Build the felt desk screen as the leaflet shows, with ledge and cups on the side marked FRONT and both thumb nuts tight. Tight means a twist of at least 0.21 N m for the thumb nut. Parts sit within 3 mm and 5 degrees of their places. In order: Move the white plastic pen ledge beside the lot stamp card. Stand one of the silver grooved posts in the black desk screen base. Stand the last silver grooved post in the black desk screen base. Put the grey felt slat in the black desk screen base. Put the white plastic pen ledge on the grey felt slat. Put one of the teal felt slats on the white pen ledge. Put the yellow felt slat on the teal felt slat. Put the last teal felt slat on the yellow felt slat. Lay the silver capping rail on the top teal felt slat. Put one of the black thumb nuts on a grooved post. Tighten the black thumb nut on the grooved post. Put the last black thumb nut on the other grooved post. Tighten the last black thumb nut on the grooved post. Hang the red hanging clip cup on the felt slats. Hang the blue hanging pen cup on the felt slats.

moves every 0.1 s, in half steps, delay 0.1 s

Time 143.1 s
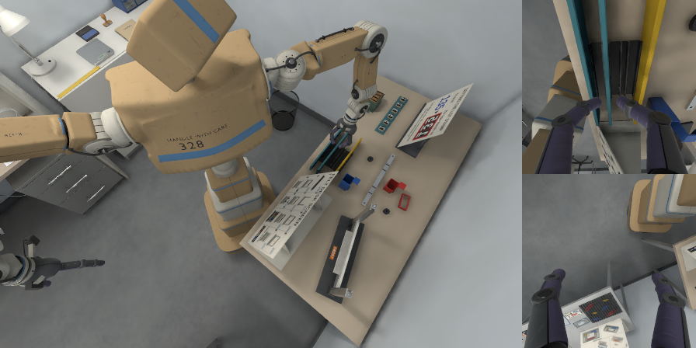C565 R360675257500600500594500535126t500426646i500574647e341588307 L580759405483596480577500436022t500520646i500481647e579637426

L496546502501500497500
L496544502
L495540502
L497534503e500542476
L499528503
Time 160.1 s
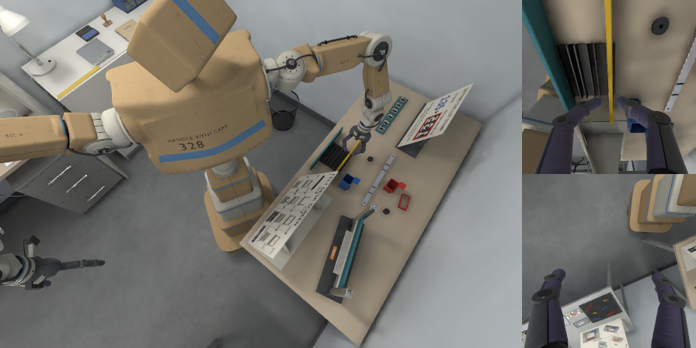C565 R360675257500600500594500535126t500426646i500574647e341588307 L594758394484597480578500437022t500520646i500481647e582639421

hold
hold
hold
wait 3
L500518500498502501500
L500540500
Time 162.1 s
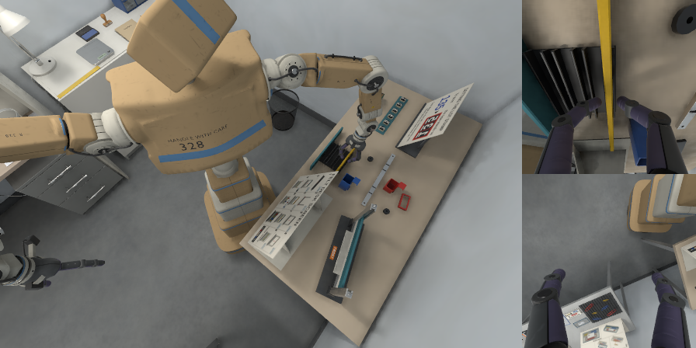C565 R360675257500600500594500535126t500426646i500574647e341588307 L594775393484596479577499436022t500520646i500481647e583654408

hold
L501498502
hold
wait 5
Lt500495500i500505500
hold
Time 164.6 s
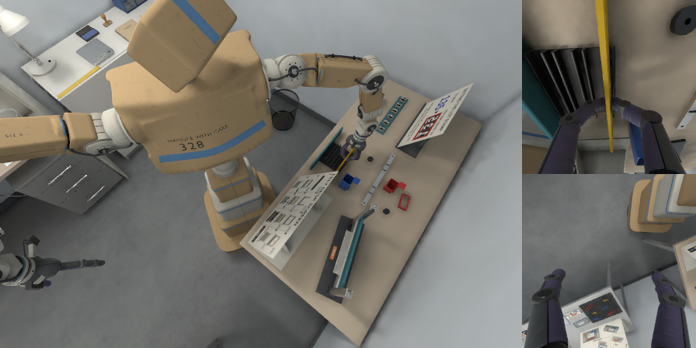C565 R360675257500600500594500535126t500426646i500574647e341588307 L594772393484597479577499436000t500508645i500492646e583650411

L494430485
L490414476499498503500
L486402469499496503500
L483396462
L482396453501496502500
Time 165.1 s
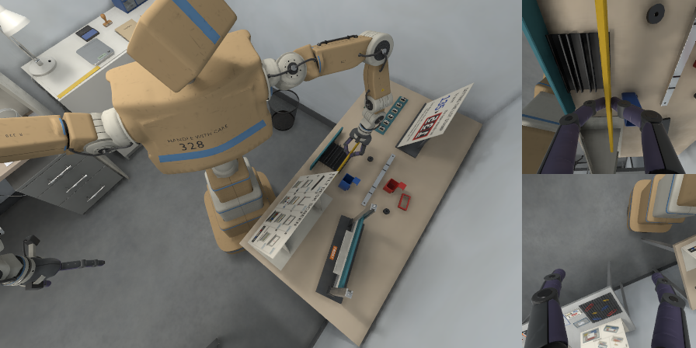C565 R360675257500600500594500535126t500426646i500574647e341588307 L592751388485596479578499438000t500508645i500492646e580634424

L481408436501496502500
L481422421499494503500
L482438410501494502500
L481446401501494502500
L481452401500494500500
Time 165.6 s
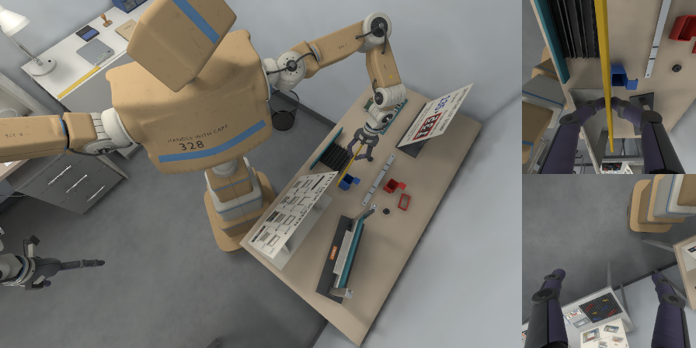C565 R360675257500600500594500535126t500426646i500574647e341588307 L588730368485597478581499442000t500508645i500492646e581632424

L480450400500494500500
L481450401500494500500
L481452401500494500500
L480452400500494500500
L481450401500494500500e515510404
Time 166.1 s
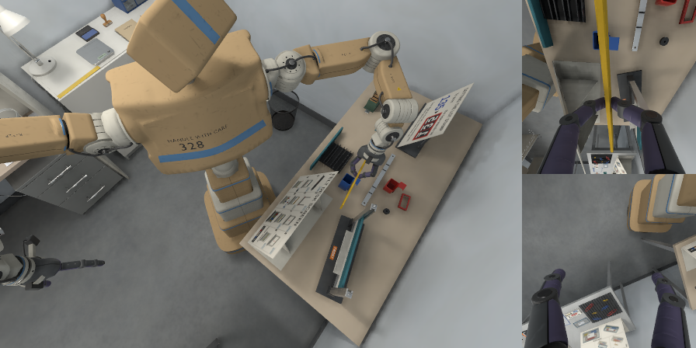C565 R360675257500600500594500535126t500426646i500574647e341588307 L583718341487597477584499446000t500508645i500492646e586638406

L481450401500496500500e509494400
L480450400500496500500e501482397
L480452404501494497500e492470401
L479450402501494497500e486460397
L482450403499494498500e473452398
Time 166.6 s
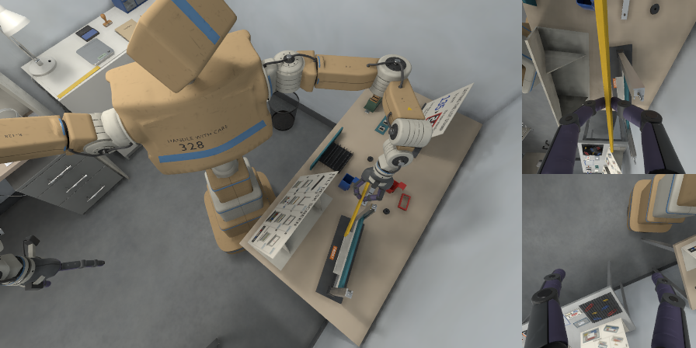C565 R360675257500600500594500535126t500426646i500574647e340588307 L579706313488597477587499451000t500508645i500492646e585632379

L481452401499494498500e466446403
L481456401499494498500e453446398
L483460402500494500500e441446399
L488478413498494501500
L492496432498494501500
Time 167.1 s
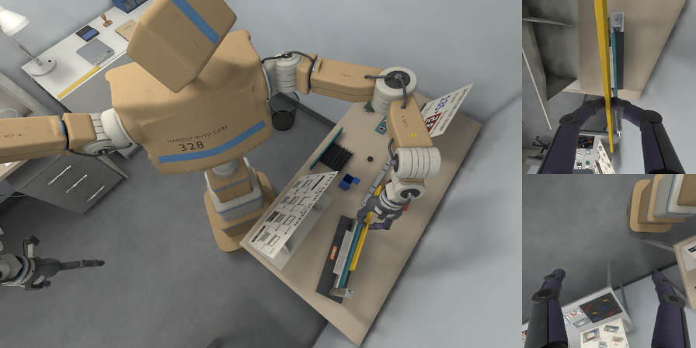C565 R360675257500600500594500535126t500426646i500574647e340588307 L575695287489597477589500455000t500508645i500492646e573619354

L494508457498496501500
L499506477
L500504496
L499500503
hold
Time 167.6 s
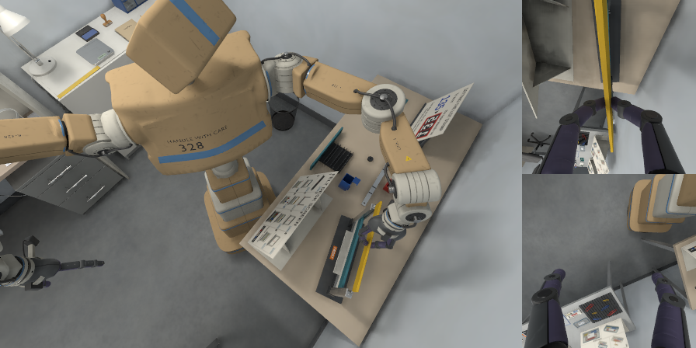C565 R360675257500600500594500535126t500426646i500574647e340588307 L574696278489597477590500457000t500508645i500492646e567621347

hold
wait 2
L498500505
L499500507
hold
hold
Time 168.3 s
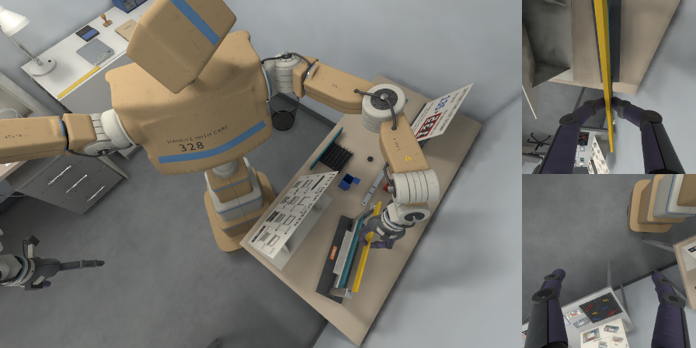C565 R360675257500600500594500535126t500426646i500574647e340588307 L574696278489597476590500457000t500508645i500492646e568621347

hold
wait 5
L500506504501500502500
L501516502502500504500
L503520501501500506500
L503520501
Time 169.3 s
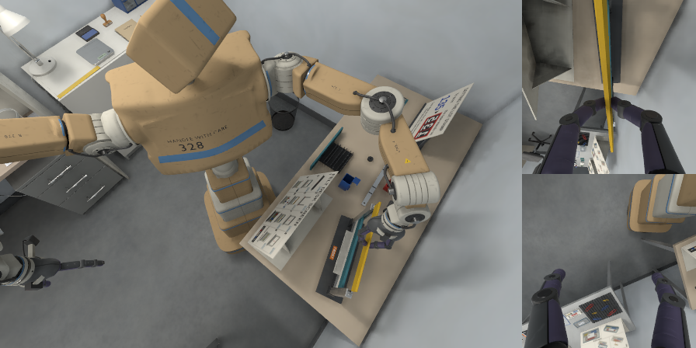C565 R360675257500600500594500535126t500426646i500574647e340588307 L574699277487596477590502457000t500508645i500492646e567623345

L502518504502500504500
L502514504
L499512503501500502500
L500512504
L500520504
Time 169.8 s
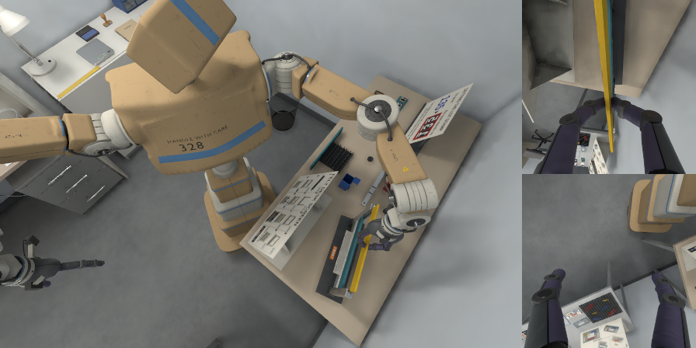C565 R360675257500600500594500535126t500426646i500574647e340588307 L574704277484596478590505457000t500508645i500492646e565626343

L498532505
L498550505
L500562504
L500568504
L499568503
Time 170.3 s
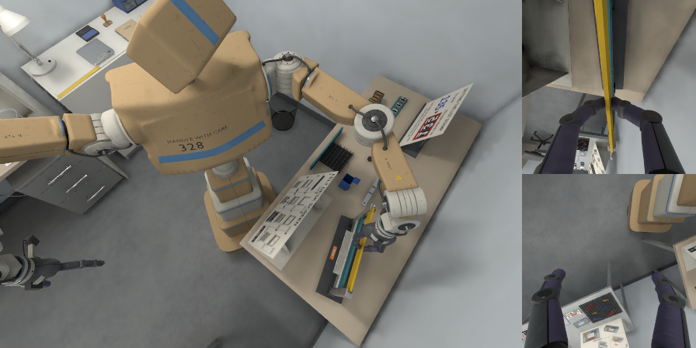C565 R360675257500600500594500535126t500426646i500574647e340588307 L574716277484596478590505457000t500508645i500492646e565632343

L497554503
L498538505
L500522504
L500514504
L497510503
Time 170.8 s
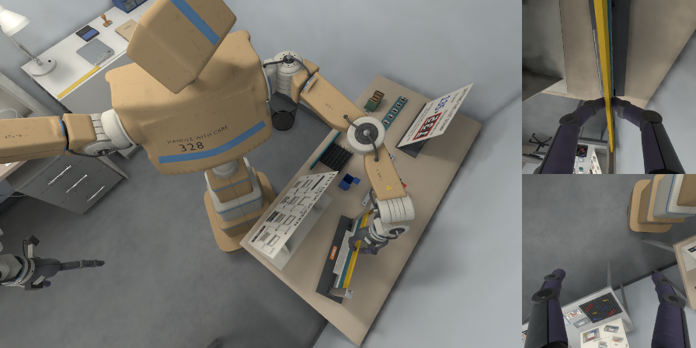C565 R360675257500600500594500535126t500426646i500574647e340588307 L574729277484596478590505457000t500508645i500492646e562641340

L498508505
L500502504
hold
hold
hold
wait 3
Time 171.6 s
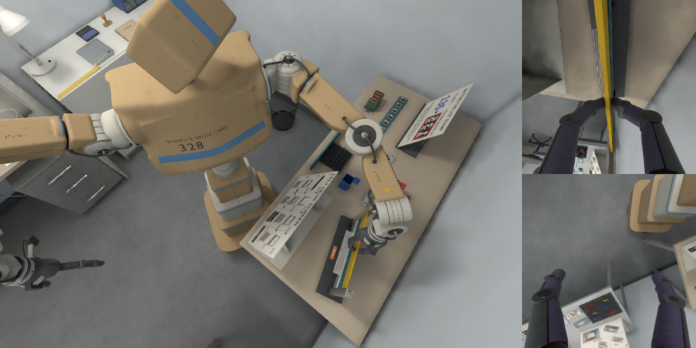C565 R360675257500600500594500535126t500426646i500574647e340588307 L574730277485596478590505457001t500509645i500491646e562642340

Lt500488494i500520490
Lt500499500i500501500
Lt500502500i500498500
Lt500504500i500496500
Lt500509500i500492500
Lt500511501i500490500
Lt500508501i500492500
Lt500503500i500496500
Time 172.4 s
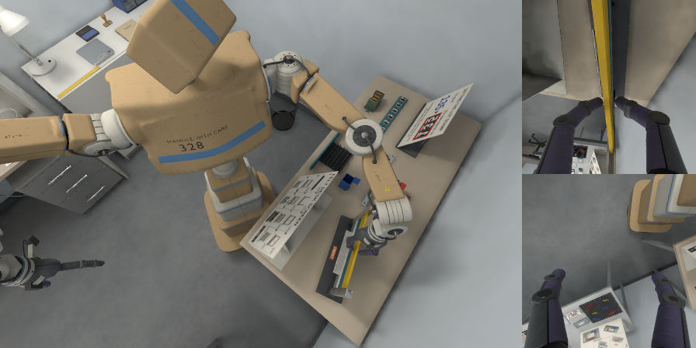C565 R360675257500600500594500535126t500426646i500574647e340588307 L574730277485596478590505457023t500520646i500481646e562642340

Li500499500
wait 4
L498496505
hold
hold
hold
L498476505t500498500i500504499
L499452507t500491497i500515495
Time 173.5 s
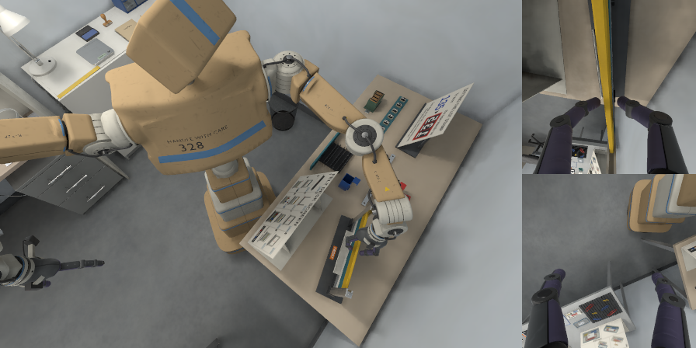C565 R360675257500600500594500535126t500426646i500574647e340588307 L574728277485596478590505457024t500520645i500480646e563641341

L500438509t500496499i500507498
L499436518t500488496i500517494
L502444545502504499500t500505502i500492503
L508456577
L512464597502504499500
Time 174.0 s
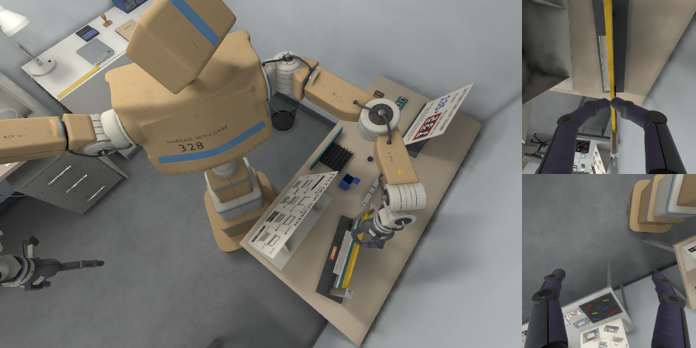C565 R360675257500600501594500535126t500426646i500574647e340588307 L575714285486597479590504456013t500516645i500487645e573631352

L514468607503506497500e552474593
L513470610503506497500
L511470609504506498500
L511476611505506498500
L511486611505506498500
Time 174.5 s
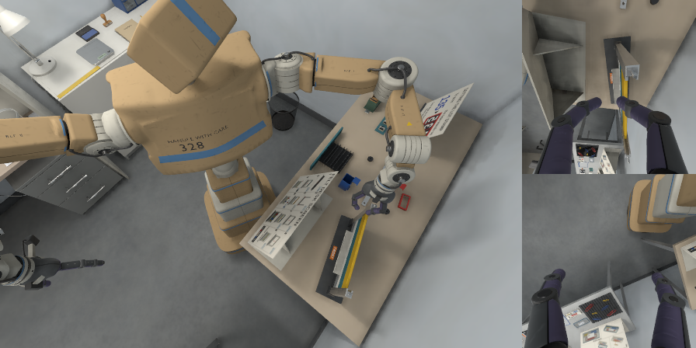C565 R360675257500600500594500535126t500426646i500574647e340588307 L579706314489597481588501452022t500519646i500481646e585627380

L507506611505506498500
L504526609505506498500
L501542607507506497500
L498550599507506497500
L497554597505506498500
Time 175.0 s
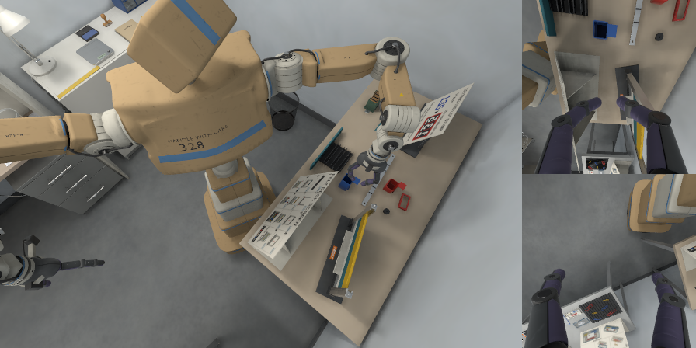C565 R360675257500600500594500535126t500426646i500574647e341588307 L580714342491599486585500447022t500519646i500481646e586633403

L498552595505504498500
L497552597505504498500
L497554597505506498500
L497554597505506496500
L496554596505506496500
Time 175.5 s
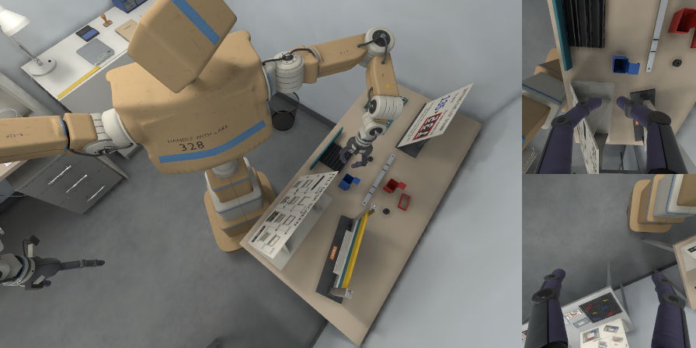C565 R360675257500600500594500535126t500426646i500574647e341588307 L580729368493599491582500443022t500519646i500481646e581638422

L493554595505504496500e471510554
L490554592507504495500e473508549
L486556592505506496500e475498544
L482560593505506496500e485484526
L479560592504506494500e494478507
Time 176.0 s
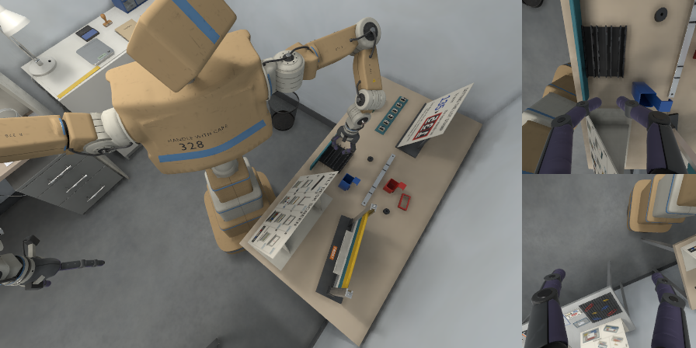C565 R360675257500600500594500535126t500426646i500574647e341588307 L577746392496600496579501439022t500519646i500481646e575638434

L480556589506506493500e508478494
L484548577504504494500e512488482
L486536558503502497500e514498477
L489524540501502497500e511500480
L493512523e508504488
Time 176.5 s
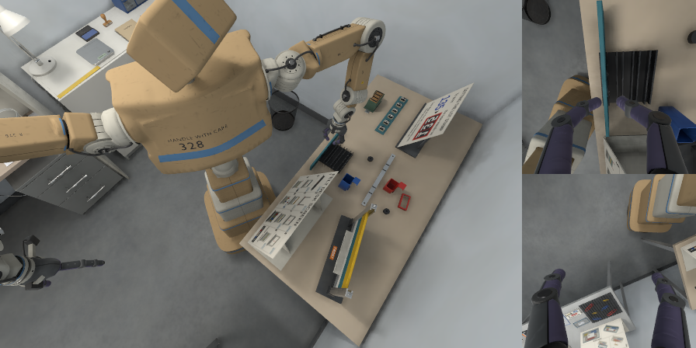C565 R360675257500600500594500535126t500426646i500574647e341588307 L573758410500600500577500436022t500519646i500481646e577635430

L498504510e504500494
hold
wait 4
L497498499
hold
L497498499
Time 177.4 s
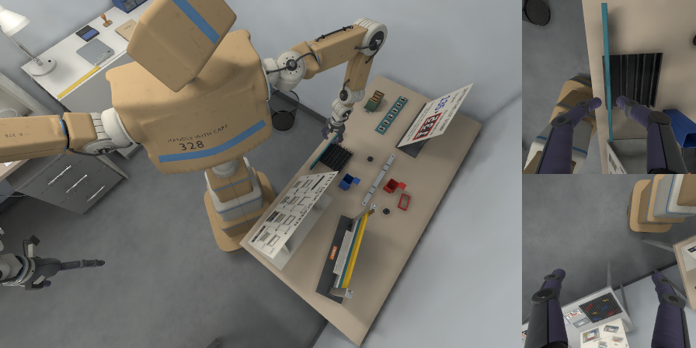C565 R360675257500600500594500535126t500426646i500574647e341588307 L573759411500600500577500436022t500519646i500481646e578635429

hold
hold
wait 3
L499518503
L498538501
L497546499
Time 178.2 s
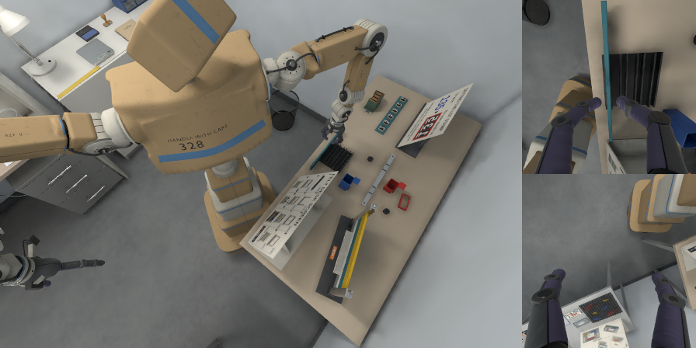C565 R360675257500600500594500535126t500426646i500574647e341588307 L573762411500600500577500436022t500519646i500481646e580638424

L498544501
L497540503e507540460
L496536502e503536472
L496528502e500532480
L500518500e500518489
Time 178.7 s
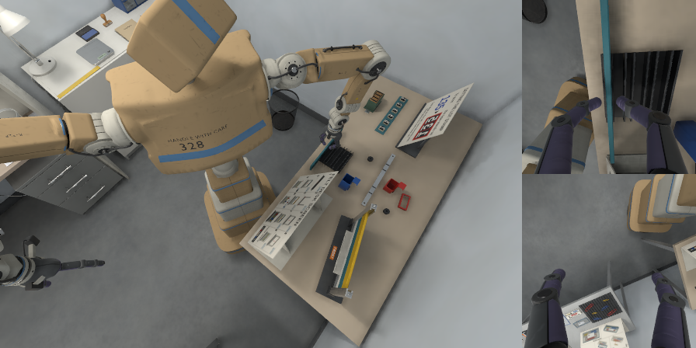C565 R360675257500600500594500535126t500426646i500574647e341588307 L572773411500600500577500436022t500519646i500481646e583648414

L499508503502500499500
hold
hold
hold
hold
hold
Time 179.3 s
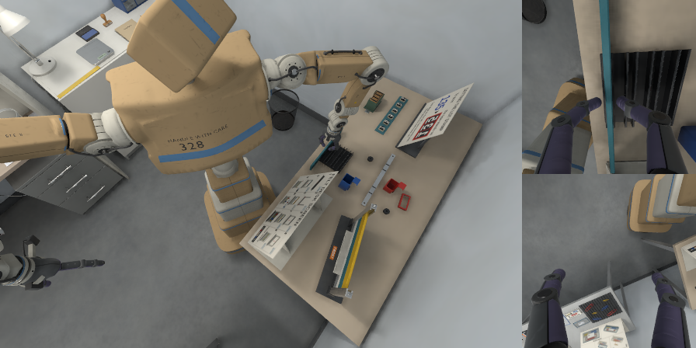C565 R360675257500600500594500535126t500426646i500574647e341588307 L572775411500600501577500436022t500519646i500481646e583649413

hold
Lt500496500i500504500
hold
Lt500496500i500504500
Lt500496500i500505500
Lt500496500
Lt500496500i500505500
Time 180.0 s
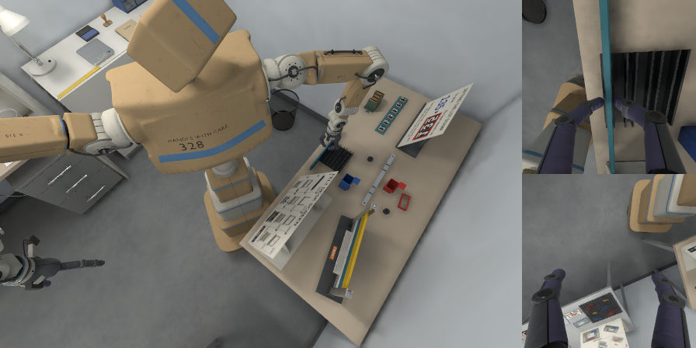C565 R360675257500600500594500535126t500426646i500574647e341588307 L572775411500600500577500436010t500513646i500487646e583649413

Lt500496500i500505500
Lt500496500i500505500
Lt500491496i500513494
Lt500482490i500527484
Lt500475484i500537474
Li500535476
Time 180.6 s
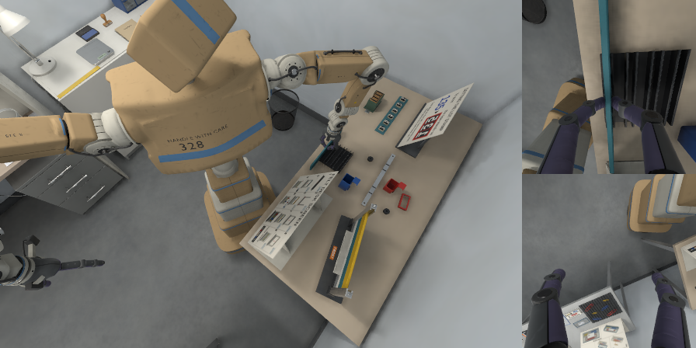C565 R360675257500600500594500535126t500426646i500574647e341588307 L572775411500600500577500436001t500509645i500491646e583649413

Li500535476
Lt500477487
hold
hold
L498482501
L498466501
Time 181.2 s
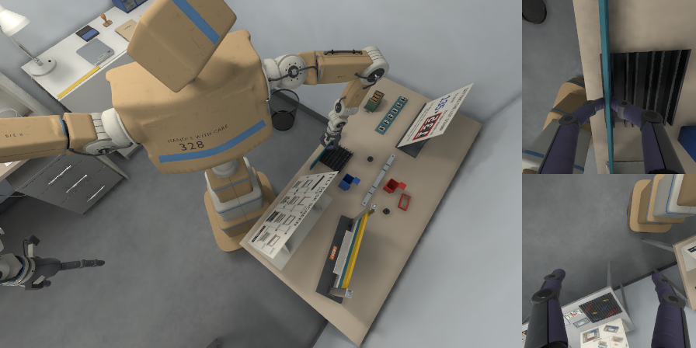C565 R360675257500600500594500535126t500426646i500574647e341588307 L572775411500600501577500436000t500508644i500491645e583648414

L498456501
L498452501
L499452503
L501458502
L500470500e497476514
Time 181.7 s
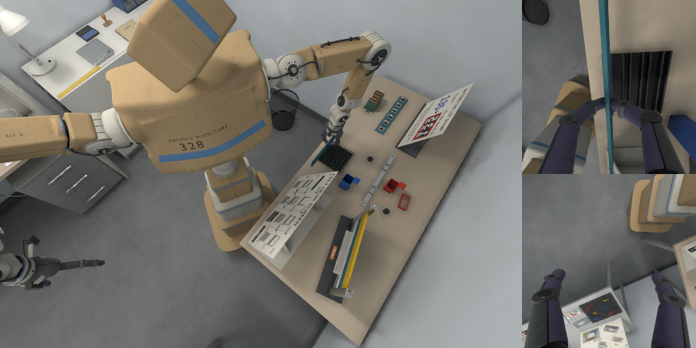C565 R360675257500600500594500535126t500426646i500574647e341588307 L572763411500600501577500436000t500508644i500491645e581638423

L498482501e500488504
L499490503e501496502
hold
hold
hold
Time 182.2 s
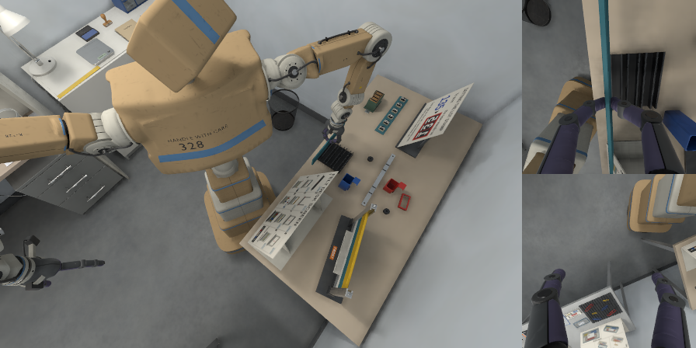C565 R360675257500600500594500535126t500426646i500574647e341588307 L572760411500600501577500436000t500508644i500491645e580636424

L498498501
B498507493
B495518482
B492530472
B490539464
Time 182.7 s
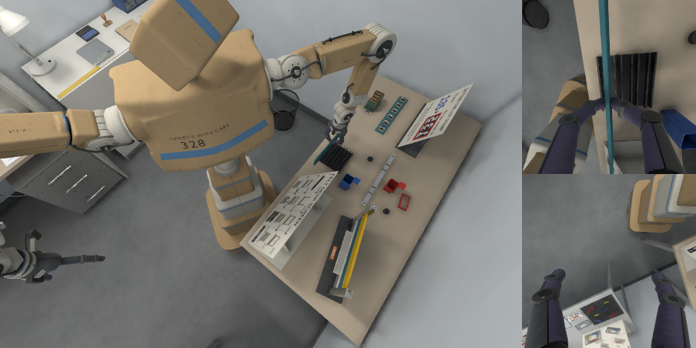C565 R359676263500600501595500532126t500426646i500574647e342588311 L577760409501600501575500434000t500508644i500491645e585636422

B489544458
B489544458
B489541461
B491533469
B494523479
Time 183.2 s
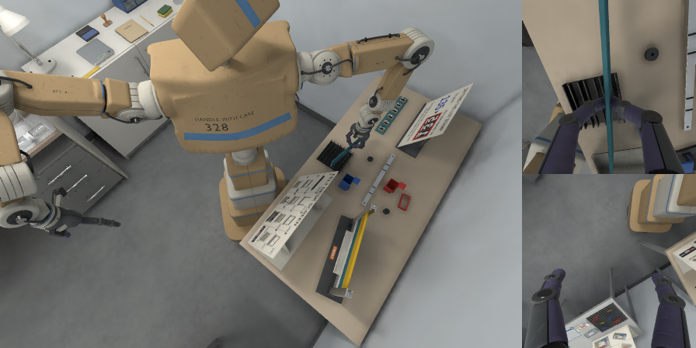C565 R365675291500600500599500517126t500426646i500574647e355588343 L602761402500600500564500423000t500508644i500491645e612636413

B497510491
hold
hold
hold
hold
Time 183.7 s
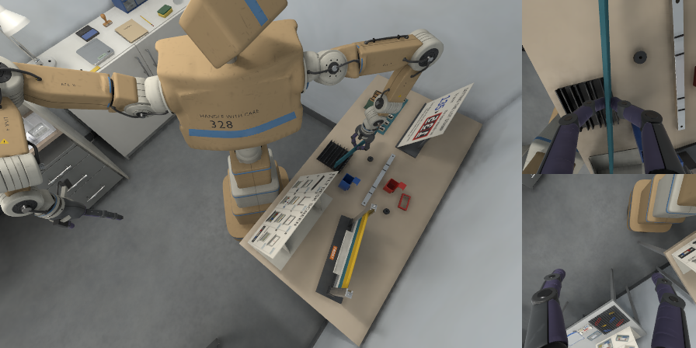C565 R365675294500600501599500515126t500426646i500574647e356588346 L604760401500600501562500422000t500508644i500491645e615635412

hold
hold
hold
L497494500
L495480489501498502500
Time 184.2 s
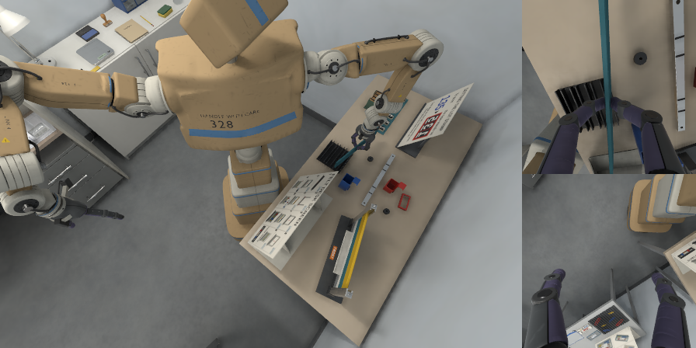C565 R366675294500600500599500516126t500426646i500574647e357588346 L604760401500600501562500422000t500508644i500491645e615635412

L491464474502496503500
L488448455504494502500
L482436437505492504500
L477434423502490503500
L476438419501490502500
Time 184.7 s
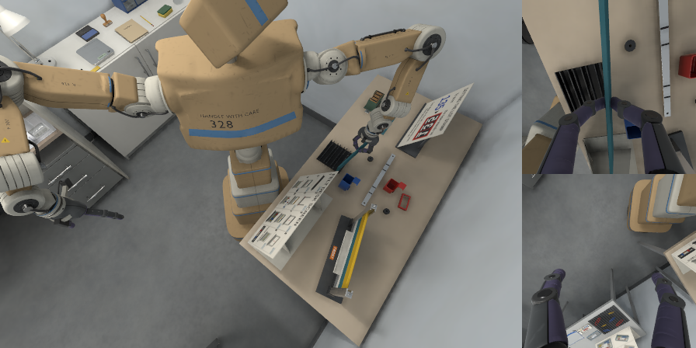C565 R365675294500600500599500516126t500426646i500574647e357588346 L601747387497600503567504426000t500508644i500491645e614631415

L476440414500490500500
L476444414500490500500
L473444411500488500500
L472444409500488500500
L472444409500490500500
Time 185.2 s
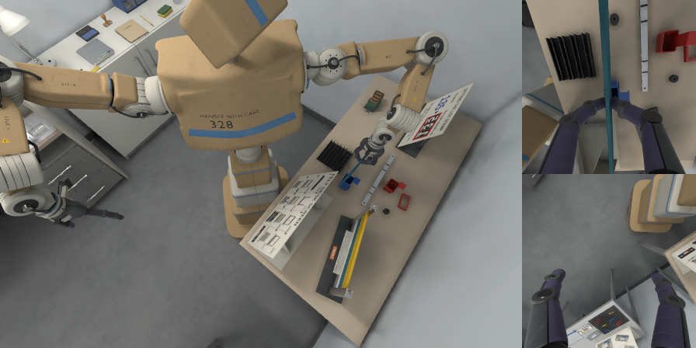C565 R365675294500600500599500516126t500426646i500574647e357588346 L595733366497600502573503432000t500508644i500491645e616634408

L473446414500490500500
L476452424501490502500
L479456432500492503500e496500429
L479460436500492500500e495478430
L478452427499492498500e490462421
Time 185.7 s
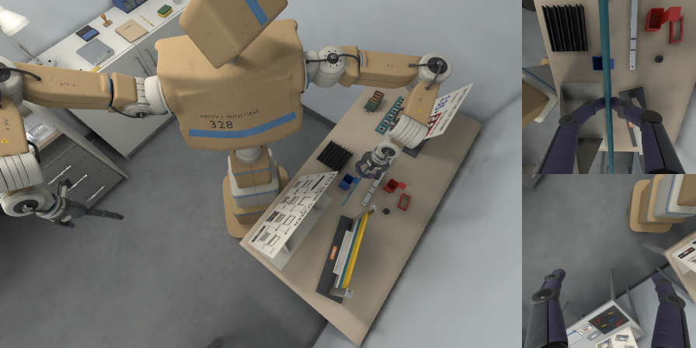C565 R365675294500600500599500516126t500426646i500574647e356588346 L589721345496600501579504439000t500508644i500491645e616639390

L478446417499490498500e483454417
L476442414500490500500e475452417
L473442411498490501500e465446417
L473444414497490500500e461442425
L473442411497490500500e449430425
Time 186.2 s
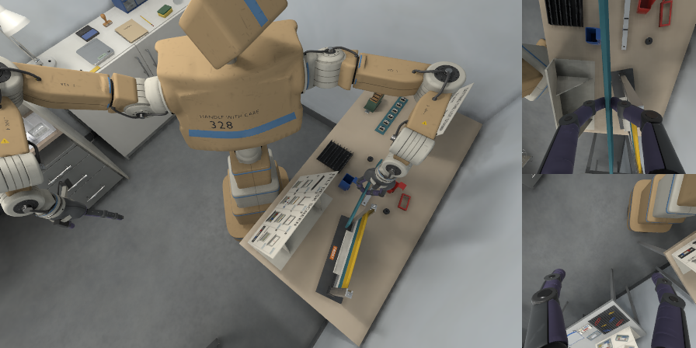C565 R365675294500600500599500516126t500426646i500574647e356588347 L582705320496600500585503447000t500508644i500491645e609624365

L475444413497490500500e440430430
L476444414497490500500e434434434
L476444414497490500500e426442437
L477450413497490500500e422464435
L480470409499490498500e413486429
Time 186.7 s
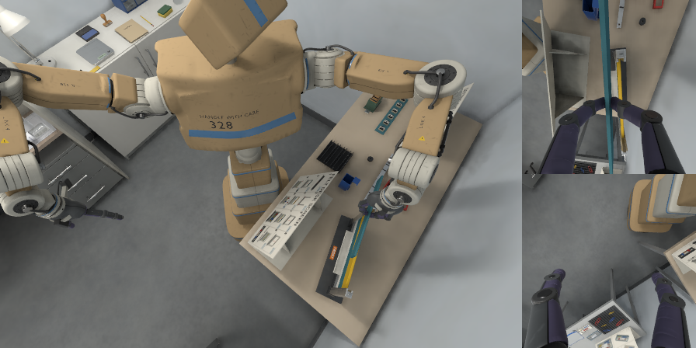C565 R365675294500600500599500516126t500426646i500574647e356588347 L576691295497600499589502455000t500508644i500491645e591608348

L485496413499494498500
L492520427498496497500
L500534451
L503528473499500498500
L505516489
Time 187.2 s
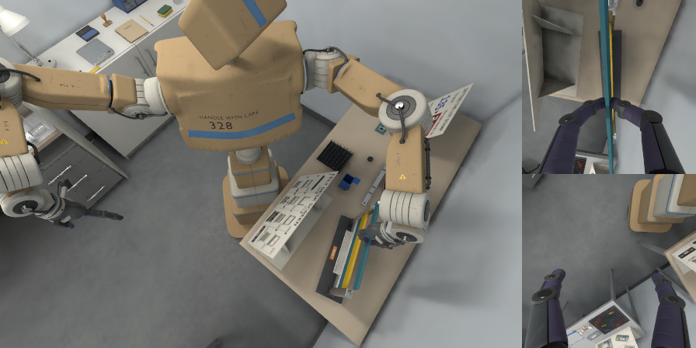C565 R365675293500600500599500516126t500426646i500574647e356588347 L574695278498600499591501458000t500508644i500491645e573613333

L502506499499500498500
hold
L501500504
Lt500478488i500536476
hold
